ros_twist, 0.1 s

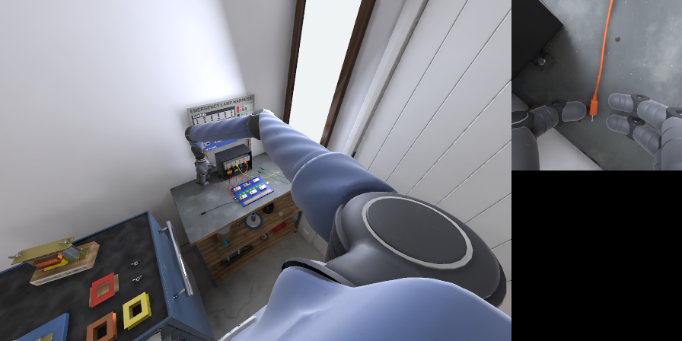R 947 -346 825, 0 0 -100, -59 80 0, 26, tips 0 -25 158, 15 24 160, -15 24 160. Base. Head -41 41. Camera 122 -62 1642, 56 -49 -67, -66 -75 0

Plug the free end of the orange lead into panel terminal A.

twist: {linear: {x: 0.004, y: -0.001, z: -0.055}, angular: {x: 0.00, y: 0.01, z: 0.04}}
gripper: {position: 0.020}
thumb: {thumb_x: 0.000, thumb_y: 0.000, thumb_z: 0.000}
index: {index_x: 0.000, index_y: -0.013, index_z: 0.000}
middle: {middle_x: 0.000, middle_y: -0.013, middle_z: 0.000}
cmd_vel: {linear: {x: 0.000, y: 0.000}, angular: {z: 0.00}}
head: {pan: 0.00, tilt: 0.00}
